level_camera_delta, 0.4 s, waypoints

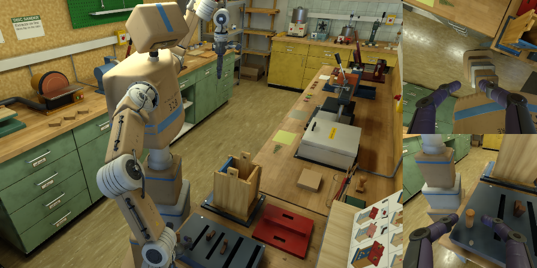R -77 787 626, 15 54 82, 98 0 -18, 38, tips 0 -27 146, 0 27 146. L 84 386 1193, 0 100 0, -14 0 -99, 30, tips 0 23 146, 0 -23 146. Base. Camera 813, 0 51 86, 100 -1 0

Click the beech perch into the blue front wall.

R499500499500500500491t500504500i500495500 L500500500500500500501t500500500i500500500 B500500500
